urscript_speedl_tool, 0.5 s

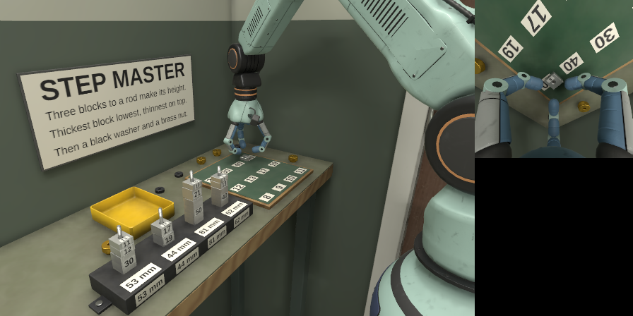R 20 332 853, 0 100 0, -96 0 28, 37, tips 0 -27 132, 23 13 132, -23 13 132. Base. Camera 354, 0 38 92, 100 1 0

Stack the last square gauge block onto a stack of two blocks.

speedl(in_tool([0.001, 0.000, 0.042, 0.00, 0.00, 0.00]), a=5)
rq_move(203)
set_thumb([0.000, 0.008, 0.000])
set_index([-0.008, -0.003, 0.000])
set_middle([0.008, -0.004, 0.000])
set_base([0.000, 0.000, 0.000])
